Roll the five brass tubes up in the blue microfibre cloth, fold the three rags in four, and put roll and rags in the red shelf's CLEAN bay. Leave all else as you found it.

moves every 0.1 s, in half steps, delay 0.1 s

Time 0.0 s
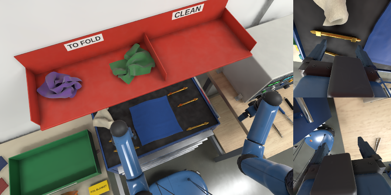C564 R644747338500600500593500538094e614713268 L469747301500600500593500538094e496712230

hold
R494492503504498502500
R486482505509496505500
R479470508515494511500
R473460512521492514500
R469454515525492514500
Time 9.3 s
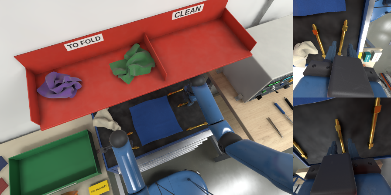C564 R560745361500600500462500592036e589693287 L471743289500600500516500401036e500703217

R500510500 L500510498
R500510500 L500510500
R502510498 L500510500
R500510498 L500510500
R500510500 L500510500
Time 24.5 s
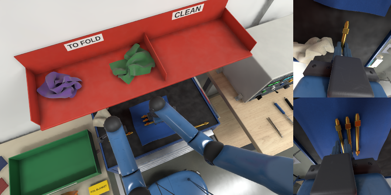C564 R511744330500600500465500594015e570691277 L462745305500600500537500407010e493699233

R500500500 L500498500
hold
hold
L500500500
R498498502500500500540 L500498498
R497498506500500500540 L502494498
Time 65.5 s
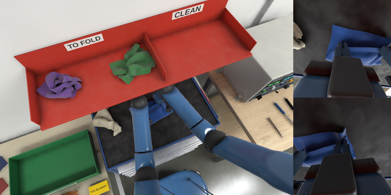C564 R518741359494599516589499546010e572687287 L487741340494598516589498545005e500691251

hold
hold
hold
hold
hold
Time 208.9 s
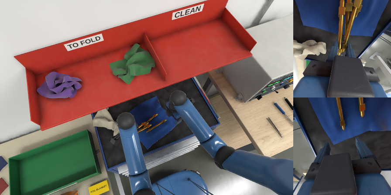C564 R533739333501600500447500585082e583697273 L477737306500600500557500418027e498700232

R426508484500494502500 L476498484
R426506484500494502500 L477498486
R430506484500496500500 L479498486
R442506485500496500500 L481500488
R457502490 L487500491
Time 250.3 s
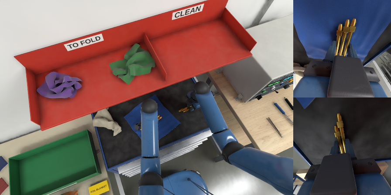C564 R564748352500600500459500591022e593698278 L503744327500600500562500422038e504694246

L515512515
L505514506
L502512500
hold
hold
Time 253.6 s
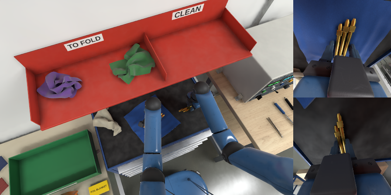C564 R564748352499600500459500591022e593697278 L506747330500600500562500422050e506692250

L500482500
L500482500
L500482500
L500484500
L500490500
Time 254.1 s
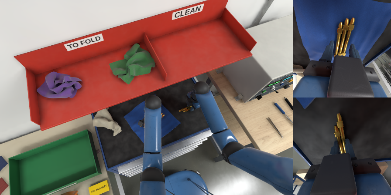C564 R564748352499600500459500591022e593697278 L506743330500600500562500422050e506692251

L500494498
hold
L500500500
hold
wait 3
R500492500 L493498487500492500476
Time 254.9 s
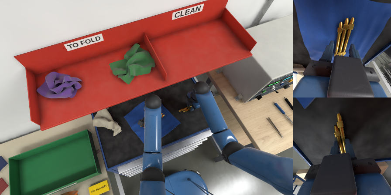C564 R564748352499600500459500591022e593697278 L506742330500600500562500422050e506692251

R498486500 L486498475500482500500
R498480498500498498500 L479498462500474500500
R498476496 L472496454500468500500
R494476497500498500500 L472496452500466500500
R490480497500498500500 L476496456502466500500
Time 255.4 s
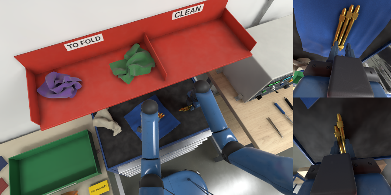C564 R564744352500600500458500591022e592697278 L502741323500600500576500435026e504696244

R481488494500496500500 L482498461504466498500
R473494490500494500500 L487500467508466497500
R471496489500494500500 L490500473510468499500
R469496489500496500500 L492500473510468499500
R469498489500496500500 L491500471510466497500
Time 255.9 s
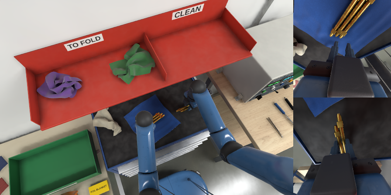C564 R558742350500600500454500589022e590697278 L497741313501600506593502463026e503700231

R469498487500494500500 L491500471510466497500
R469498487500494500500 L490498473510468499500
R469498489500494500500 L490498473510468499500
R469498489 L492500473510468499500
R467498487500496500500 L492500473512466499500
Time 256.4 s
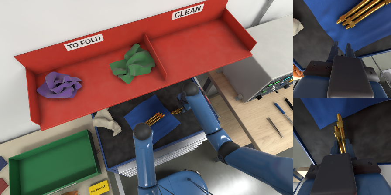C564 R549741347501600500450500587022e587696278 L494740305499599516600502494026e504703219

R465500485500494500500 L492500473512468497500
R460498483500494502500 L492500473510468497500
R450498480500494502500 L494500476508470501500
R440498477500494500500 L496500480506474503500
R434498476500494500500 L498500482506476503500
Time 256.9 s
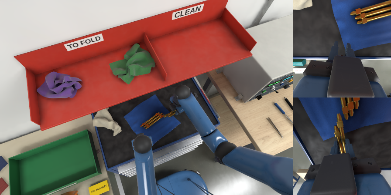C564 R538741342500600500446500584022e583696277 L492740297493597525597500525026e505704206

R431500474500494500500 L500500482506476503500
R431500472500494500500 L500500482508476503500
R433498472500494500500 L500498482508476503500
R433498474500494502500 L500498482506474503500
R433498474 L500500482506476503500
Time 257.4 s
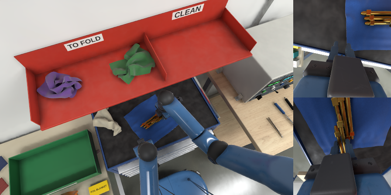C564 R519741335501600500441500581022e574692278 L492740293484594529588501547026e506704198

R444498479498496500500 L501500484506480503500
R458498484500496500500 L499498490504486502500
R479498492500498502500 L500500496502492500500
hold
hold
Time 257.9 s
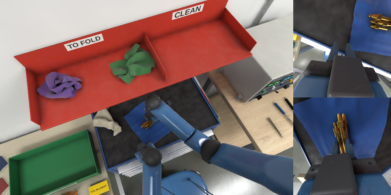C564 R506741330501600500438500579022e567689278 L492740289477593530579500562026e505703194

hold
R500500500
hold
hold
hold
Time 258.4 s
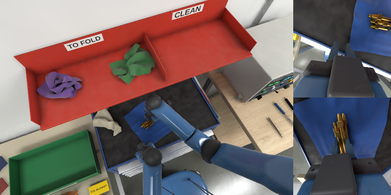C564 R506741330500600500438500579022e567689278 L492740289477593530579500562026e505703194

hold
hold
hold
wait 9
R500502500
R500506500
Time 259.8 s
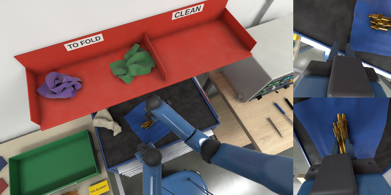C564 R506741330500600500438500579022e567689278 L492740289477593530579500562026e505703194

R500508498
R500510498
R500510500
R500508500
hold
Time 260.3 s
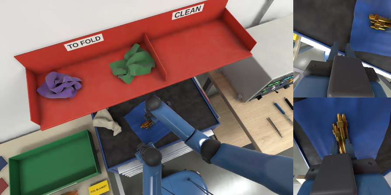C564 R506744330500600500438500579022e567689278 L492740289477593530579500562026e505703194

hold
hold
hold
hold
R500502500500500500516
hold
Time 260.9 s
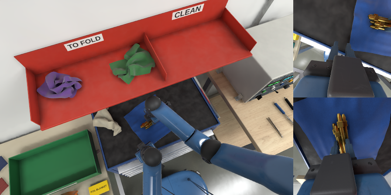C564 R506744330500600500438500579022e567689278 L492740289477593530579500562026e505703194

hold
hold
hold
hold
hold
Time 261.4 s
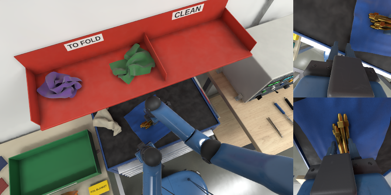C564 R506744330500600500438500579038e567689278 L492740289477593530579500562026e505703194

hold
hold
hold
hold
hold
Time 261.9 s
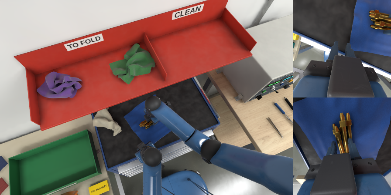C564 R506744330500600500438500579038e567689278 L492740289477593530579500562026e505703194

R500490500
R500480498
R502478498
R502482500
R500488500
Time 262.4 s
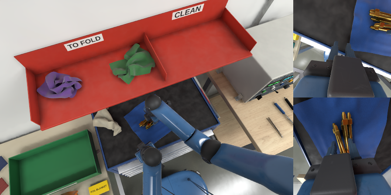C564 R506741330500600500438500579038e567689278 L492740289477593530579500562026e505703194

R500496500
hold
hold
R496500504500500500528
R493502509
R495502507
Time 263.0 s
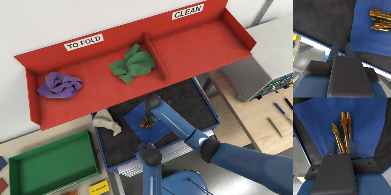C564 R506740331500600500438500579039e567689279 L492740289477593530579500562026e505703194

R498504502
hold
hold
hold
R502504500
R502508500
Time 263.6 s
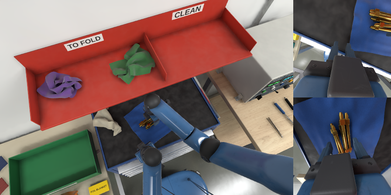C564 R505741331500600500438500579066e566688279 L492740289477593530579500562026e505703194

R500514500
R500518500
R502518498
R502518498
R500514500
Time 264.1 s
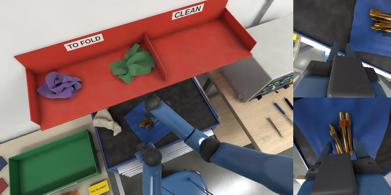C564 R506745331500600500438500579066e566688279 L492740289477593530579500562026e505703194

R500510500
hold
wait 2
R500500500500500500497
R500500498
hold
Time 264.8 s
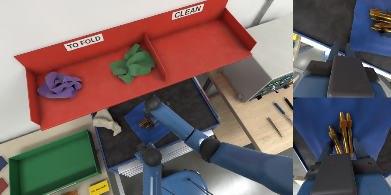C564 R506747331500600500438500579066e566688279 L492740289477593530579500562026e505703194

hold
R500500500500500500497
hold
R502498500500500500497
hold
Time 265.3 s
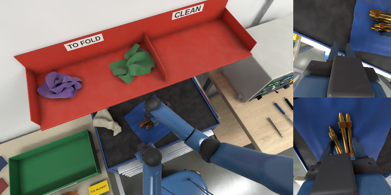C564 R506747331500600500438500579057e566689279 L492740289477593530579500562026e505703194

R500500500500500500497
hold
R500500500500500500497
hold
R500498500500500500497
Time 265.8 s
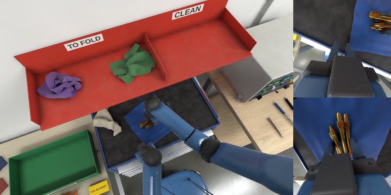C564 R506747331500600500438500579051e566689279 L492740289477593530579500562026e505703194

hold
R500500500500500502497
hold
R502500498500500500497
hold
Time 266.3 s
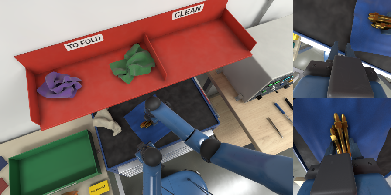C564 R506747331499600500438500579043e567689279 L492740289477593530579500562026e505703194

R500498500500500500497
hold
R500500500500500500497
hold
hold
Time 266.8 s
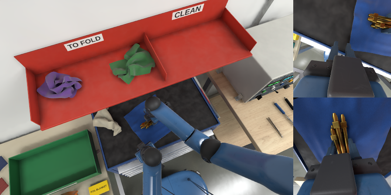C564 R506747331500600500438500579039e567689279 L492740289477593530579500562026e505703194

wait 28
R500500498
R502500498
R502500496
hold
R502500498
hold
hold
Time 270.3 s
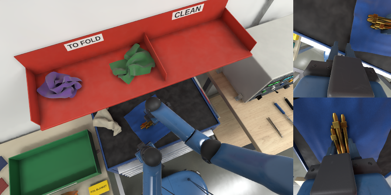C564 R506747330500600500438500579039e567689278 L492740289477593530579500562026e505703194

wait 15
R500500500500500500514
hold
hold
hold
hold
hold
hold
hold
R500494498
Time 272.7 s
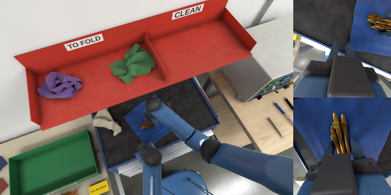C564 R506747330500600500438500579053e567689278 L492740289477593530579500562026e505703194

R500488498
R500484500
R500480500
R502478500
R500478500
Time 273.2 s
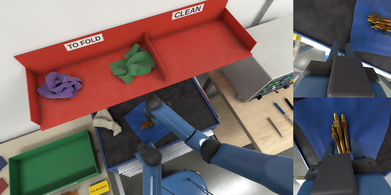C564 R506744330500600500438500579053e567689278 L492740289477593530579500562026e505703194

R500482500
R500486500
hold
hold
hold
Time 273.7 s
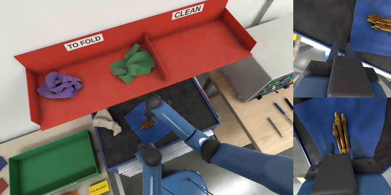C564 R506740330499600500438500579053e567689278 L492740289477593530579500562026e505703194

R506498497498508500474
R514498497498516502500 L502500500
R522498498498524504500 L504500502502500502500
R526498498498532504500 L506498501
R528498496499534506500 L506498501502500502500
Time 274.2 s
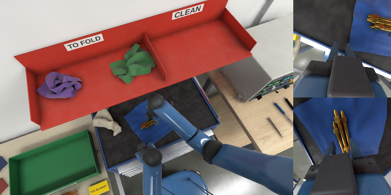C564 R509740330498600499447500585039e569691278 L492740289477592530579500562026e505703194

R528500496497534506500 L506498503
R526498496497534506500 L504500504500500502500
R526498498497534506500 L504500504502500502500
R528500498499532506500 L504500504
R528500498499532506500 L506500503
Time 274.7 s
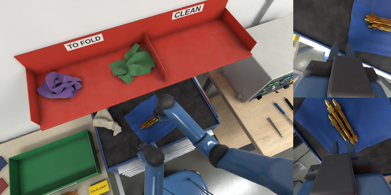C564 R516739329491600498478500598027e577695274 L494740290475592532579500562026e505703194

R528500498501534508500 L509500505
R526500498501534510500 L509500507
R526500498503532510500 L509502509
R526502498503532510500 L511502509
R526502498503532510500 L511502507
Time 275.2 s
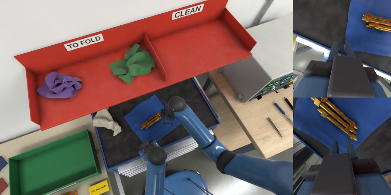C564 R524739328483598503510499599027e585699268 L496741292475591532579500562026e505704195

R526500500503532510500 L509502507
R528500499501532510500 L509502507
R528502498501534510500 L511500507
R526502498503534510500 L511500509
R524504500503532508500 L509502509
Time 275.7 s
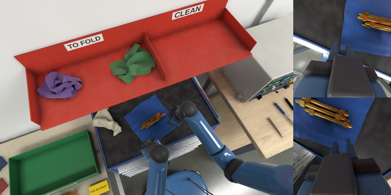C564 R532740328476596511541500591027e594702260 L498741294475591532579500562026e504704198

R520508500505532508500 L509506509
R516512499507532507500 L511508509
R514512497507532507500 L511506509
R512512497507532507500 L511506509
R510512497507526507500 L511508507
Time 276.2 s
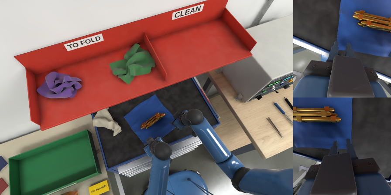C564 R537742328474593524568500574027e600704252 L501743297475591532579500562026e505704201

R508508499505520506500 L509506505
R504504500 L504502504
R502502500502502500500
R500500500
R500498500500500500500
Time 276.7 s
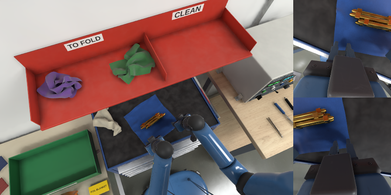C564 R539744327474591531578500562027e603704248 L503744298475591532579500562026e505704202

R500500500
R500506500 L500504500
R502510500500502500500 L498510502
R502512500 L498512502
R500510502 L500510502500498502500
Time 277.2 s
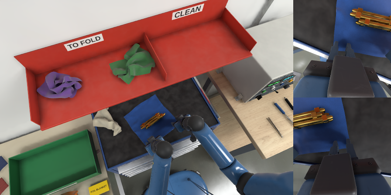C564 R539746327475591532579500562027e604704248 L503746299475591532579500562026e505704202

R500506502 L500506502
hold
L500500500
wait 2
R500502500 L500502500
R500506500 L498504502
R498506502 L498506502
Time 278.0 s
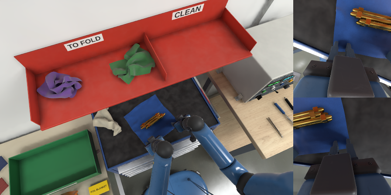C564 R539747328475591532579500562027e604704248 L503747299474591532578501562026e505704202

R498508502
hold
hold
R498508500500500498497 L500506502500500498497
R496508500 L502506504
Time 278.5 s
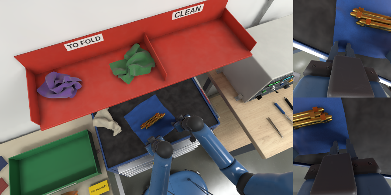C564 R539747328475591532579500562027e603704248 L503747299474591532578500562026e505704202

R494508499 L503506506
R494508497 L503506506
R496508496498500500497 L504506504498500500497
R496508496 L504506504
R496508496500500500497 L505506506500500500497
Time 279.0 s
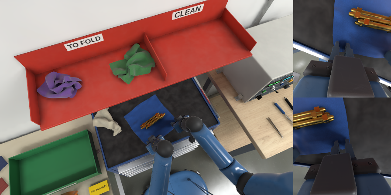C564 R538747327475591532579500562021e603704248 L503747300474591532578500562020e505704203

R494510497 L505508506
R496510498498500500497 L502508504500500500497
hold
R498510500498500498497 L498508502498500498497
hold
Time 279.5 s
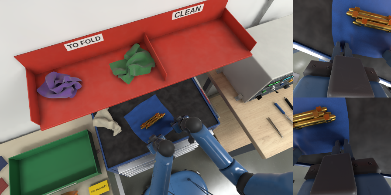C564 R537747327475591532579500561015e603704248 L504747301474591533578500562014e505704204

R500510500500500500497 L498508500498500500497
hold
R500510500498500498497 L498508500500500500497
hold
hold
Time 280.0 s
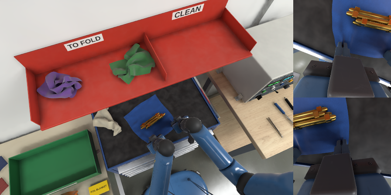C564 R536747326475591532579500561005e603704248 L504747301474591532578500562005e505704204

hold
R500498504500500500497 L496496502498500500497
R498486504 L494484505
R497476508500498500500 L495474509498502498500
R495472509 L493470507498502498504
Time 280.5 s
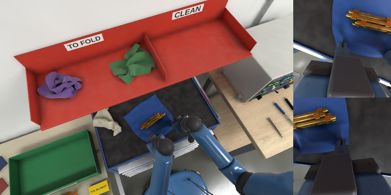C564 R536745327475591532579500562004e603704248 L504745302474591532578500562004e505704205

R493472511498500498500 L491472509
R489472513498500498504 L489474511498500500500
R487474515498500498500 L487474515498500498500
R488476519 L485476517
R486480519498500498500 L486480519498498498500
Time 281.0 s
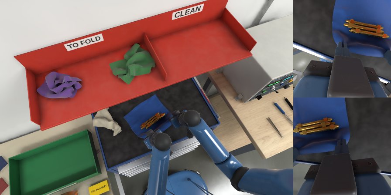C564 R534737330476592530578500562004e599704253 L501737305476592531579500561004e506704210

R484482522 L484482522
R484482522498500498500 L484484520498500500500
R484484522 L482484522498500498500
R482488522498500498500 L482488522
R482490522 L482490522498500498500
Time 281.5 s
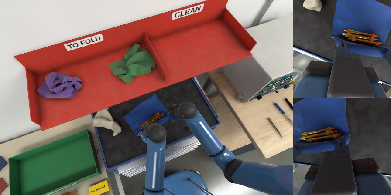C564 R529733337477593529579500562004e592702261 L496732311477593529579500562004e506703218

R486492519 L486492519
R489494515 L489494515
L495496507
L498498500
hold
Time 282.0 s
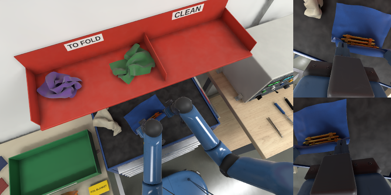C564 R526731341478593528579500562004e588700266 L493731315478594528579500562004e505702223

R500500500
L500500500
hold
R498500504500500498500 L498500504
R495500507 L495502507
